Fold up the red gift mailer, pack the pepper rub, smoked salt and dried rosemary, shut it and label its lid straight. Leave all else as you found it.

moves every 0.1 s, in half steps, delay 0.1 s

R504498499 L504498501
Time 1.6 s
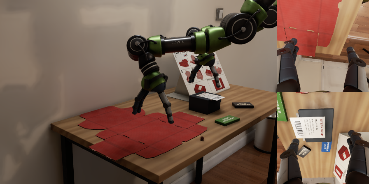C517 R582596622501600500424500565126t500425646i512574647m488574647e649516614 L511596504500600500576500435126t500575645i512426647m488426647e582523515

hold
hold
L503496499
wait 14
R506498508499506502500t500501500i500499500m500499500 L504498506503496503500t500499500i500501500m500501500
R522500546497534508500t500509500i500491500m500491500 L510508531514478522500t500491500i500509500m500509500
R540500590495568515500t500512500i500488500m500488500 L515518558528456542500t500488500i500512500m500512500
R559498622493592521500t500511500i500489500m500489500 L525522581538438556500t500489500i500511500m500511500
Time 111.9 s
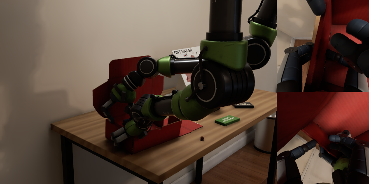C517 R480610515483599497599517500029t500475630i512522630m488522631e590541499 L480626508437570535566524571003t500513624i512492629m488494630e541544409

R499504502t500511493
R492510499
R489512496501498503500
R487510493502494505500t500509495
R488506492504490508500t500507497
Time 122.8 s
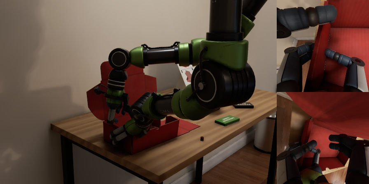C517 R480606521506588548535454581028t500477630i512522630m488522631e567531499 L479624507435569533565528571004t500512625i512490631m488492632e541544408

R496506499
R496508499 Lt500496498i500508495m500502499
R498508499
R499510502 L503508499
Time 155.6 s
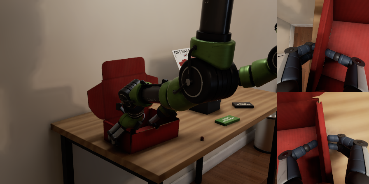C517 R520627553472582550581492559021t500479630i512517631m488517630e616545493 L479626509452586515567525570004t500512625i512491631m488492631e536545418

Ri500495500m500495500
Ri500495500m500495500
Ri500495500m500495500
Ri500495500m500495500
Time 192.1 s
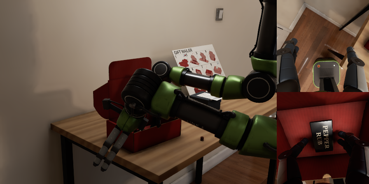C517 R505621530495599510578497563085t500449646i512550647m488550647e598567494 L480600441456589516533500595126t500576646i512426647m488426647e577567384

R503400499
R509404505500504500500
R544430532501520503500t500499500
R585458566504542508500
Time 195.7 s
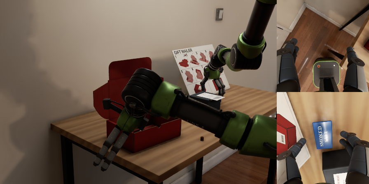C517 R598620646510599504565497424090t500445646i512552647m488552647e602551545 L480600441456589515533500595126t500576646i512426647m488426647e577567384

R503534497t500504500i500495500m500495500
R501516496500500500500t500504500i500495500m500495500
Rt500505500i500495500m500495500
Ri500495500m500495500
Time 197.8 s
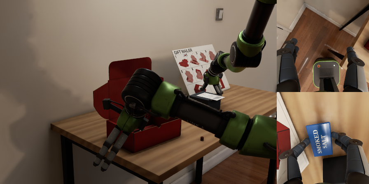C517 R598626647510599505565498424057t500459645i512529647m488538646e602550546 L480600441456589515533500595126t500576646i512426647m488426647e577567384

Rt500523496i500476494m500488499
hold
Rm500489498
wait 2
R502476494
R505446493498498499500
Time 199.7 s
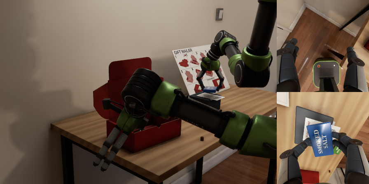C517 R586600607511599499592489463052t500461645i512530647m488532646e599563519 L480600441456589515533500595126t500576646i512426647m488426647e577567384

R423496358488474498500
R421496358488474498500
R421496358488474498500
R417496361488474498500
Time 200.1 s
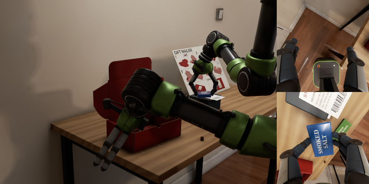C517 R573600584513599495596486477052t500461645i512530647m488532646e598566504 L480600441456589515533500595126t500576646i512426647m488426647e577567384

R411496367490472499500
R402494374493468502500
R392494384498460506500
R384496396503452510500
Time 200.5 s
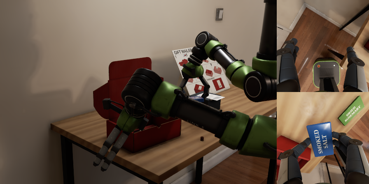C517 R558599563516599493599484494052t500461645i512530647m488532646e600567492 L480600441456589515533500595126t500576646i512426647m488426647e577567384

R377496404506446513500
R372496411507444515500
R369494416507446515500
R368494418509446516500
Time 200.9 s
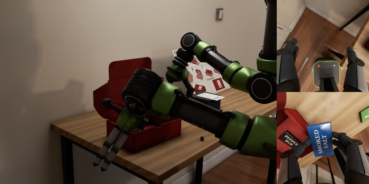C517 R538599548511599501597489523052t500461645i512530647m488532646e603567489 L480600441456589515533500595126t500576646i512426647m488426647e577567384

R368494418509446516500
R372500419507446515500
R387522429506452513500
R409550440504460512500
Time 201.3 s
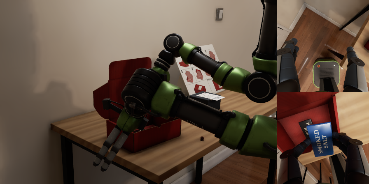C517 R516598535502600509586494551052t500461645i512530647m488532646e599567493 L480600441456589515533500595126t500576646i512426647m488426647e577567384

R441578462503474510500
R471594479
R491592490
R499582496
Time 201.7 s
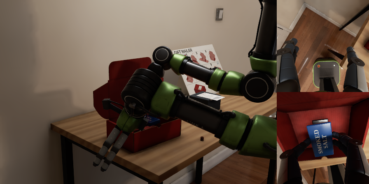C517 R506611529497599510578496563052t500461645i512530647m488532646e597567494 L480600441456589515533500595126t500576646i512426647m488426647e577567384

R501560498
R503542499
R503522499
R503510499
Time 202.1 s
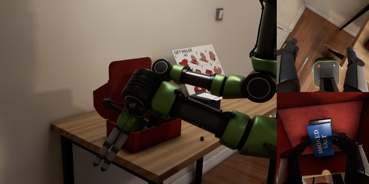C517 R506621529496599510578497563052t500461645i512530647m488532646e598567494 L480600441456589515533500595126t500576646i512426647m488426647e577567384

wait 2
Rt500517498i500481495m500491498
Rt500506500i500494499m500497500
Rt500499500i500501500m500501500
Rt500498500i500502500m500502500
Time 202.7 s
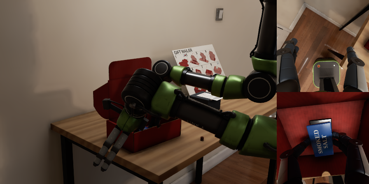C517 R506621529496599510578497563054t500460645i512530647m488532646e598567494 L480600441456589516533500595126t500576646i512426647m488426647e577567384

Rt500497500i500503500m500503500
Rt500496500i500504500m500504500
Rt500492500i500513499m500509500
Rt500495500i500511499m500509500
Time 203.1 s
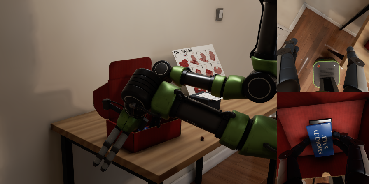C517 R506622529496599510578497563061t500456645i512534647m488536646e598567494 L480600441456589516533500595126t500576646i512426647m488426647e577567384

Rt500500501
Ri500503500
hold
Rt500501500m500501501
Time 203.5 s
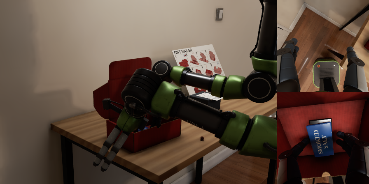C517 R506622529496599510578497563072t500455646i512544647m488544646e598567494 L480600441456589516533500595126t500576646i512426647m488426647e577567384

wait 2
R500458500t500491500i500508500m500508500
R500418500t500487500i500513500m500512500
R500386500
R509382503501502498500
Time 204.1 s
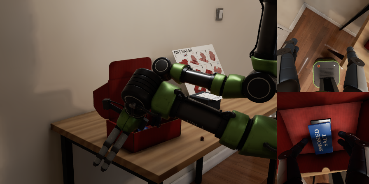C517 R506617529495599510578497563085t500448646i512551647m488551647e598567494 L480600441456589516533500595126t500576646i512426647m488426647e577567384

R547412523496514492500
R592450547491528488500
R623480567489540483500m500501500
R637490574489544483500
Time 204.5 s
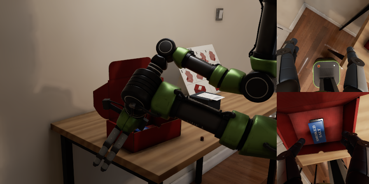C517 R512601532499600509581496558097t500442646i512557647m488556647e598567494 L480600441456589516533499595126t500576646i512426647m488426647e577567384

R640494577490544481500
R643498576491546482500
R642504573495554485500
R643508569500562489500
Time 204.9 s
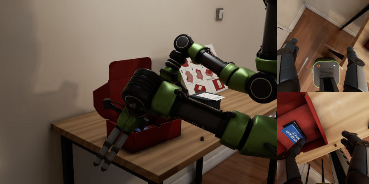C517 R534600545509600501593491536097t500442646i512557647m488557647e602567490 L480600441456589516533499595126t500576646i512426647m488426647e577567384

R644514566506572496500
R643520563511580498500
R644524561515584499500
R644526561517586500500
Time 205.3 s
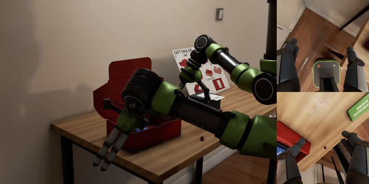C517 R558602556512599497599488498097t500442646i512557647m488557647e605566482 L480600441456589516533499595126t500576646i512426647m488426647e577567384

R644526561519586500500
R644526561519588500500
R645528559518588502500
R637526557517582500500
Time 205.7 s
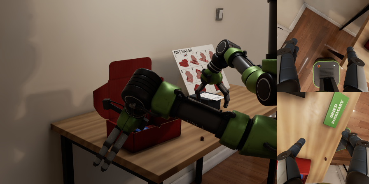C517 R581606566510600500587492451097t500442646i512557647m488557647e602565474 L480600441456589516533499595126t500576646i512426647m488426647e577567384

R601520540513558500500
R556510522507532498500
hold
hold
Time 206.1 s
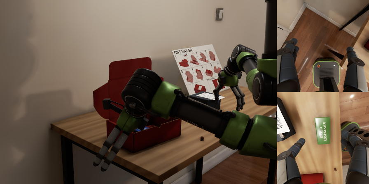C517 R598609574509600503563497422097t500442646i512557647m488557647e598565473 L480600441456589516533500595126t500576646i512426647m488426647e577567384

hold
hold
R503530499503502499500t500505500i500495500m500496500
R503560497503504499500
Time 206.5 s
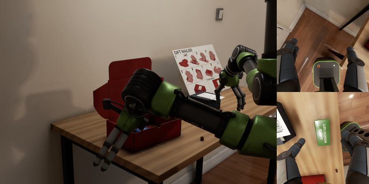C517 R599609574510599504561497421097t500442646i512557647m488557647e598565473 L480600441456589516533500595126t500576646i512426647m488426647e577567384

R504576495500504500500i500495500m500496500
R503572497t500505500i500495500m500496500
R504564499t500505500i500495500m500496500
R503554499t500505500i500495500m500496500
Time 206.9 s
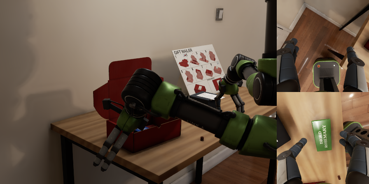C517 R599620574511599504560497420087t500448646i512551647m488552647e598565472 L480600441456589516533500595126t500576646i512426647m488426647e577567384

R503536499t500505500i500495500m500496500
Rt500505500i500495500m500496500
Rt500505500i500495500m500496500
Rt500505500i500495500m500495500
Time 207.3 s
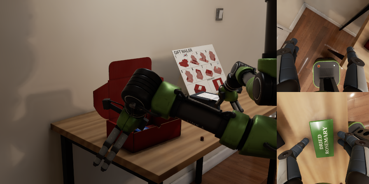C517 R599626574510599505560498420077t500453645i512545647m488548647e598565472 L480600441456589516533499595126t500576646i512426647m488426647e577567384

Ri500495500
Rt500506500i500495500
Ri500495500m500495500
Ri500495500
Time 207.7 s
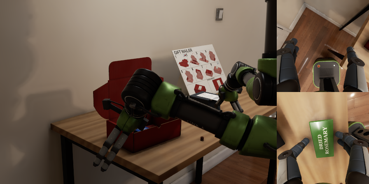C517 R599626574510599505560498420072t500454645i512540647m488547646e598565472 L480600441456589516533499595126t500576646i512426647m488426647e577567384

Rt500506500i500495500m500495500
Ri500495500m500494500
Ri500495500
Rt500506501i500495500
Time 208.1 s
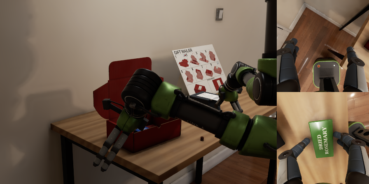C517 R599626574510599505560498420067t500456645i512534647m488546646e598565472 L480600441456589516533499595126t500576646i512426647m488426647e577567384

Ri500495500m500494501
Ri500495500
Ri500495500m500495500
Rt500501500i500499500
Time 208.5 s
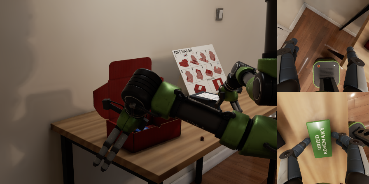C517 R599626574510599505560498420061t500458646i512529647m488542647e598565472 L480600441456589516533499595126t500576646i512426647m488426647e577567384

Rt500501500m500495500
Rm500495500
Rt500501500
Rt500501500m500495500
hold
Rt500501500
Rm500495500
Ri500499499m500499500
Rt500510499i500493498m500493499
Rt500519498i500487497m500487499
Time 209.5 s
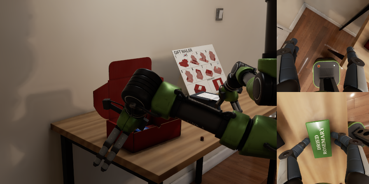C517 R600626574510599505560498420060t500456645i512528646m488539646e598565472 L480600441456589516533499595126t500576646i512426647m488426647e577567384

Rt500525496i500483496m500482498
R501508496t500522496i500482495m500488498
Rt500523495i500476493m500490498
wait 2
R501478496
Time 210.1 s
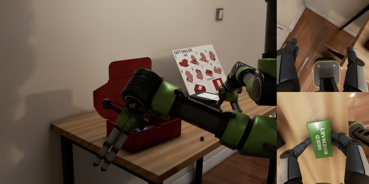C517 R599626574510599505560498420050t500462644i512527646m488530645e598565472 L480600441456589516533499595126t500576646i512426647m488426647e577567384

R496450492498498499500
R475426481494486498500
R448422461487470495500
R418432437481452493500
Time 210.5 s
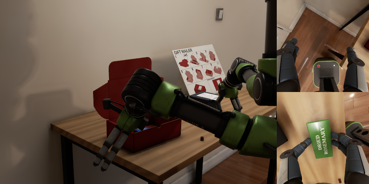C517 R598620573510599504561497421050t500462644i512527647m488530645e599564471 L480600441456589515533500595126t500576646i512426647m488426647e577567384

R398444422475438491500
R384452413473432493500
R381454410471428492500
R378456408469428491500
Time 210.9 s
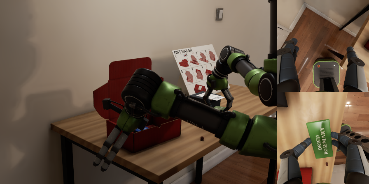C517 R583610562515599496582485445049t500462644i512527647m488530645e604564470 L480600441456589515533500595126t500576646i512426647m488426647e577567384

R377458410469428491500
R370460416472428494500
R366466423477428498500
R363472433489432507500
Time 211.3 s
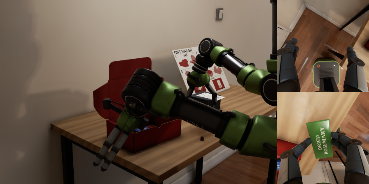C517 R563603547524596489595474485049t500462644i512527647m488530645e608566478 L480600441456589515533500595126t500576646i512426647m488426647e577567384

R360478440500436517500
R358484450506440525500
R356488458511442529500
R354492463510442531500
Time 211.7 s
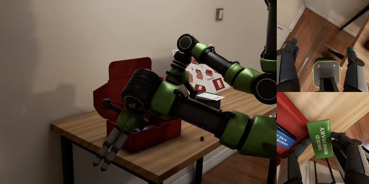C517 R540599538522597496595479522049t500462644i512527647m488530645e605567488 L480600441456589515533500595126t500576646i512426647m488426647e577567384

R354498468513442530500
R364512471511446529500
R380532475510452527500
R417560482506468519500
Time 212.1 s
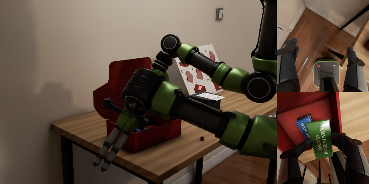C517 R516599532506600507586491551049t500462644i512527647m488530645e598567494 L480600441456589515533500595126t500576646i512426647m488426647e577567384

R456582491
R484582497
R498570499
R500550500
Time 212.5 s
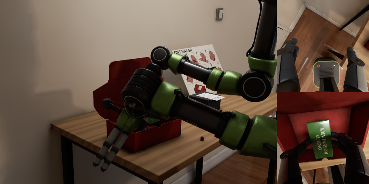C517 R505611530498599510578496562049t500462644i512527647m488530645e595567495 L480600441456589515533500595126t500576646i512426647m488426647e577567384

R502534501
R500520500
hold
R503504499
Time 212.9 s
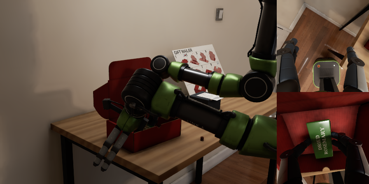C517 R504618531497599510578496562049t500462644i512528647m488530645e596567495 L480600441456589516533500595126t500576646i512426647m488426647e577567384

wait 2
Rt500511499i500487497m500495500
Rt500499500i500499500m500499500
Rt500499500i500501500m500501500
Rt500498500i500502500m500503500
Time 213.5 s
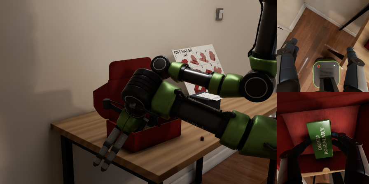C517 R505618531496599510578496562052t500460644i512529647m488531646e596567495 L480600441456589516533499595126t500576646i512426647m488426647e577567384

Rt500497500i500503500m500504500
Rt500493500i500512500m500510500
Rt500492501i500514500
Rt500497501i500510500m500507501
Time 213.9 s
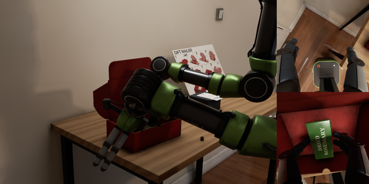C517 R505618531497599510578496562064t500455645i512536647m488537646e596567495 L480600441456589515533500595126t500576646i512426647m488426647e577567384

Rt500502501m500504501
hold
hold
hold
R501466498t500508500i500492500m500492500 L502470501t500491500i500508500m500508500
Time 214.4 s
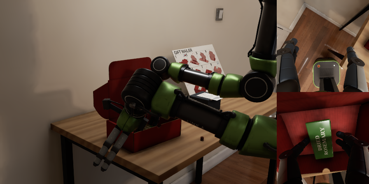C517 R505618531497599510578496562070t500455646i512543647m488543647e596567495 L480600441456589516533500595126t500576646i512426647m488426647e577567384

R501434498t500512500i500488500m500488500 L501448503t500488500i500512500m500512500
R501408498t500512500i500488500m500488500 L501448503t500490499i500511499m500511499
R504400495t500506499i500496499m500496499 L502470501t500491499i500510499m500511499
R516398467t500503500i500497500m500497500 Lt500490500i500511500m500512500
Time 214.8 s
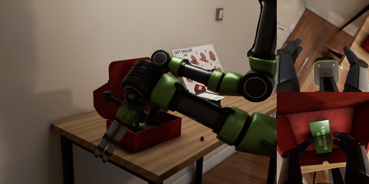C517 R504610530496599510578496562050t500466646i512533647m488533647e596567495 L480594442456589516533499595110t500564646i512438647m488438647e576567385

R529404442t500506499i500495499m500495499 Lt500489500i500512500m500513500
R528432444t500513497i500489498m500489498 Lt500489500i500512500m500513500
Rt500499500i500499500m500499500 Lt500489500i500512500m500512500
R509488486t500495501i500503501m500503501 Lt500489500i500512500m500512500
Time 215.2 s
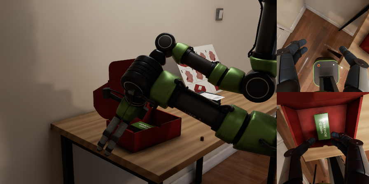C517 R507595524496599511578496562036t500473645i512527646m488527646e597567494 L480593442456589515533500595083t500552646i512451647m488452646e576567385

Lt500489500i500512500m500512500
Lt500489500i500512500m500511500
Lt500489500i500505500m500505500
Lt500495500i500505500m500504500
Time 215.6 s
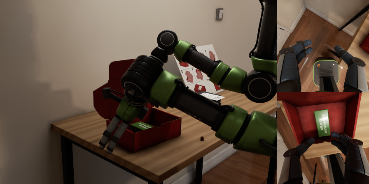C517 R508593522497599510578496562043t500469645i512529647m488529647e598567494 L480593442456589516533500595056t500539646i512465647m488466646e576567385

Lt500499500i500501500m500501500
Lt500495498i500505499m500505499
Lt500498500i500501500m500501500 B501501497
Lt500492498i500505499m500505499 B502502487
